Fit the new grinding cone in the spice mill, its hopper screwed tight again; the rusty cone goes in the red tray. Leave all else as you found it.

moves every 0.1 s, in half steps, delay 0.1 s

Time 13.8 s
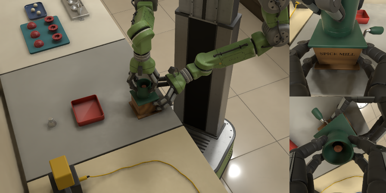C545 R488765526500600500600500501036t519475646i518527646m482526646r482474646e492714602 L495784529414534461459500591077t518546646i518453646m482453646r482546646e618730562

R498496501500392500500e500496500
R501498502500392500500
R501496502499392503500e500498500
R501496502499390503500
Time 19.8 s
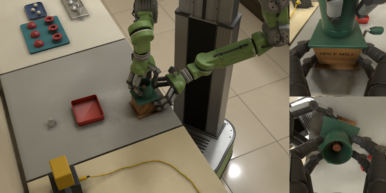C545 R487764526500600500428500430053t518465646i518534646m482535646r482466647e492728598 L495784529414534461459501591077t518546646i518453646m482453646r482546646e618730562

hold
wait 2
Rt500505500i500495500m500495500r500505500
R501498502500502500500
Rt500505500i500495500r500505500
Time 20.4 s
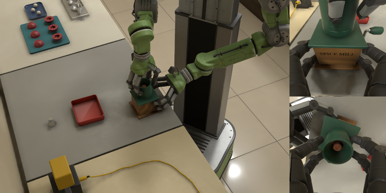C545 R487764526500600500428500431049t518468646i518532647m482533646r482468647e492728599 L495784529414534461459501591077t518546646i518453646m482453646r482546646e618730562

Rt500505500i500495500m500495500r500505500
Rt500501500i500499500m500495500r500505500
Rt500499500i500501500r500505500
Rt500508498i500489497m500490498r500511497
R500500500500496500500t500523492i500468488m500471489r500530488 Li499557480m499557480r499444481
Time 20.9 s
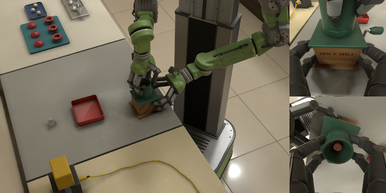C545 R488764526500600500428500431043t518471646i518530646m482528647r482473647e492727599 L495784529414534461459501591077t518546646i518453646m482453646r482546646e618730562

R500500500500472500500t500535485i500453476m500454476r500546475
R501498502500442500500t500536483i500451473m500451472r500549471
R501498502500416500500m500452472
R501498502500400500500t499531486i500455477m500456476r500544476
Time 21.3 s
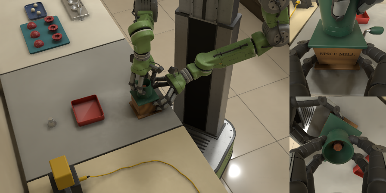C545 R488765526500600500459500409037t519474646i518528646m482526646r482475646e492726599 L495784529414534461459500591077t518546646i518453646m482453646r482546646e618730562

R501498502500394500500t499534484i500451473m500452472r500547472
R501498502500392500500
R501498502500392500500e500478509
R501498502500392500500 Li499557480m499557480r499444481
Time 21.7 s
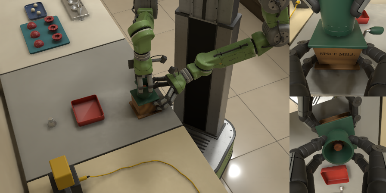C545 R488764526500600500536500407037t519474646i518528646m482526646r482475646e492722600 L495784529414534461459501591077t518546646i518453646m482453646r482546646e618730562

R501498502500392500500 Li499557480m499557480r499444481
R502498504500392500500 Li499557480m499557480r499444481
R500498504500390500500 Li499557480m499557480r499444481
R502498504500392500500e501474506 Li499557480m499557480r499444481e501502502
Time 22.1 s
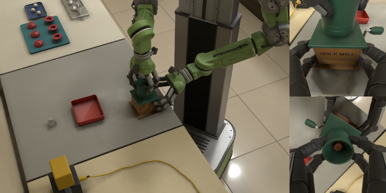C545 R487764526500600500593500462037t519474646i518528646m482526646r482475646e492718601 L495784529414534461459501591077t518546646i518453646m482453646r482546646e618729562

R502498504501392502500 Li499557480m499557480r499444481
R500498504501392502500 Li499557480m499557480r499444481
R500498504500392500500 Li499557480m499557480r499444481
R500498504500392500500e500494504 Li499557480m499557480r499444481
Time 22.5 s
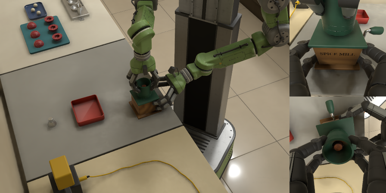C545 R488764526500600500591500540037t519474646i518527646m482526646r482475646e492714602 L495784529414534462459501591077t518546646i518453646m482453646r482546646e618730562

R500498504500392500500 Li499557480m499557480r499444481
R499498503499392503500e501498502 Li499557480m499557480r499444481
R499498503499392503500e501502502 Li499557480m499557480r499444481
R500498504500392500500 Li499557480m499557480r499444481
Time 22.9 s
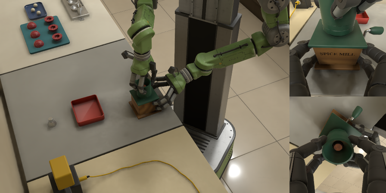C545 R488764526500600500534500594037t519474646i518527646m482526646r482475646e492713602 L495784529414534462459501591077t518546646i518453646m482453646r482546646e618730562

R499498503500392500500e500500500 Li499557480m499557480r499444481
R499498503500392500500 Li499557480m499557480r499444481
R499498503498392501500e501502502 Li498557480m499557480r498444481
R499498503498392501500e501504502 Li498557480m498557480r498444481
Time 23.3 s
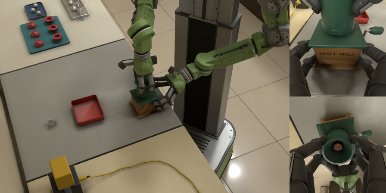C545 R488764526500600500456500590037t519474646i518527646m482526646r482475646e492713602 L495784529414534461459501591077t518546646i518453646m482453646r482546646e618730562

R499498503501392502500e500502500 Li498557480m498557480r498444481
R498498501501394502500e500502500 Li498557480m498557480r498444481
R498498501500408500500 Li498557480m498557480r498444481
R498498501500426500500e501500502 Li498557480m498557480r498444481
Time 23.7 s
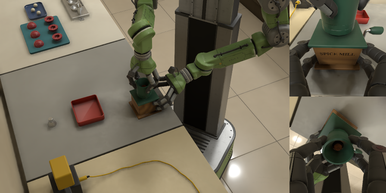C545 R488764526500600500406500535037t519474646i518527646m482526646r482475646e492713602 L495784529414534461459501591077t518546646i518453646m482453646r482546646e618731562

R498498501498458501500 Li498557480m498557480r498444481
R498498501498486501500 Li498557480m498557480r498444481
R498498501500498500500 Li498557480m498557480r498444481
Li498557480m498557480r498444481
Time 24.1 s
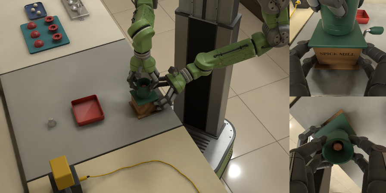C545 R488764526500600500401500516037t519474646i518527646m482526646r482475646e492713602 L495784529414534461459501591077t518546646i518453646m482453646r482546646e618731562

Li498557480m498557480r498444481
Rt499527489i501461482m501462482r501538482 Li498557480m498557480r498444481
R498498501500500500500t500510497i500485496m500486496r500514496 Li498557480m498557480r498444481
R498498501500498500500t500499500i500500501m500500501r500500501 Li498557480m498557480r498444481
Rt500499500i500501500m500501500r500499500 Li498557480m498557480r498444481
Rt500499500i500502500m500502500 Li498557480m498557480r498444481
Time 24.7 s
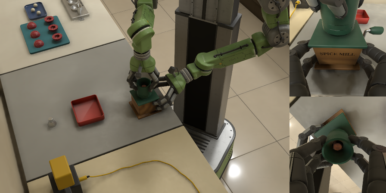C545 R488764526500600500401500515041t520471646i518529646m482527646r482472647e492713602 L495784529414534461459501591077t518546646i518453646m482453646r482546646e618731562

Rt500499499i500502499m500502499r500500499 Li498557480m498557480r498444481
R500500500498506501500t500496500i500505500m500506500r500495500 Li498557480m498557480r498444481
R500500500498530501500t499495500i500505500m500506500r500494500 Li498557480m498557480r498444481
R501500502500558500500t499496501i500503501r500493500 Li498557480m498557480r498444481
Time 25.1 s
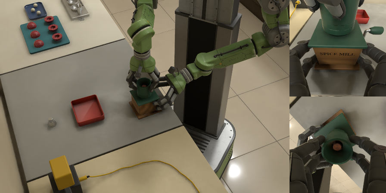C545 R488764526500600499403500524050t519467646i518533646m482532646r482468647e492713602 L495784529414534461459501591077t518546646i518453646m482453646r482546646e618731562

R501500502502582499500r500497500 Li498557480m498557480r498444481
R501498502500600500500r500499500 Li498557480m498557480r498444481
R500498500500606500500t500501500r500501500 Li498557480m498557480r498444481
R501500502500608500500 Li498557480m498557480r498444481
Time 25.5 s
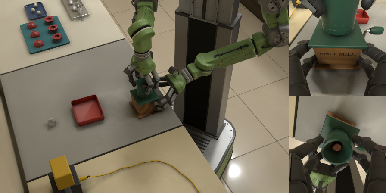C545 R488764526500600500441500581053t519465647i518534647m482534646r482465646e492717602 L495784529414534461459501591077t518546646i518453646m482453646r482546646e618731562

R501500502500608500500 Li498557480m498557480r498444481
R500500500500608500500 Li498557480m498557480r498444481
R498500501500608500500 Li498557480m498557480r498444481
R499500503500608500500 Li498557480m498557480r498444481
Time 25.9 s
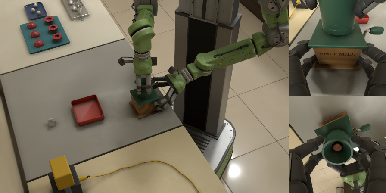C545 R488764526500600500517500598052t519466647i518534647m482534646r482465646e492721600 L495784529414534461459501591077t518546646i518453646m482453646r482546646e618731562

R501500502500608500500 Li498557480m498557480r498444481
R500500500500608500500e500506496 Li498557480m498557480r498444481
R500498500500608500500 Li498557480m498557480r498444481
R501498502500608500500e500500500 Li498557480m498557480r498444481
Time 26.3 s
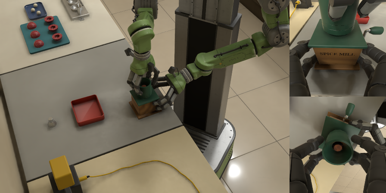C545 R487764526500600500583500556052t519466647i518534647m482534646r482465646e492724600 L495784529414534461459501591077t518546646i518453646m482453646r482546646e618730562

R501500502500608500500 Li498557480m498557480r498444481
R501500502500608500500e501500502 Li498557480m498557480r498444481
R500500500500608500500e501498502 Li498557480m498557480r498444481
R500500500500608500500e501498502 Li498557480m498557480r498444481
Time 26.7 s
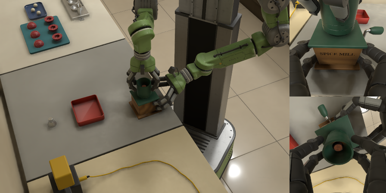C545 R488764526500600500598500479052t519466647i518534647m482534646r482465646e492724600 L495784529414534461459501591077t518546646i518453646m482453646r482546646e618730562

R499500503500608500500e501500502 Li498557480m498557480r498444481
R499498503500608500500e499500503 Li498557480m498557480r498444481
R501498502497608499500e501500502 Li498557480m498557480r498444481
R501500502498608501500e501500502 Li498557480m498557480r498444481
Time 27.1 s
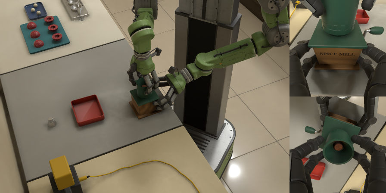C545 R488764526500600500552500415052t519466647i518534647m482534646r482465646e492724600 L495784529414534461459501591077t518546646i518453646m482453646r482546646e618730562

R501500502500608500500e500500500 Li498557480m498557480r498444481
R500500500499608498500e500500500 Li498557480m498557480r498444481
R500500500499608498500 Li498557480m498557480r498444481
R499500503500606500500 Li498557480m498557480r498444481
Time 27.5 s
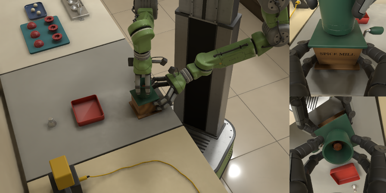C545 R488764526500600500475500403052t519466647i518534647m482534646r482465646e492725600 L495784529414534461459501591077t518546646i518453646m482453646r482546646e618730562

R499498503500594500500 Li498557480m498557480r498444481
R501498502500574500500 Li498557480m498557480r498444481
R500498500500542500500 Li498557480m498557480r498444481
Li498557480m498557480r498444481
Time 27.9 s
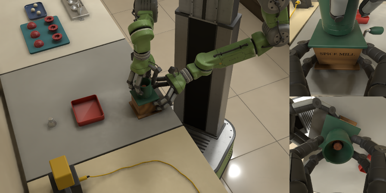C545 R488764526500600500429500430052t519466647i518534647m482534646r482465646e492727599 L495784529414534461459501591077t518546646i518453646m482453646r482546646e618730562

Li498557480m498557480r498444481
R501500502 Li498557480m498557480r498444481
R501500502500500500500t500503500i500497500m500498501r500503500 Li498557480m498557480r498444481
Rt500505500i500495500m500496501r500505500 Li498557480m498557480r498444481
R501498502500502500500t500505500i500495500m500495500r500505500 Li498557480m498557480r498444481
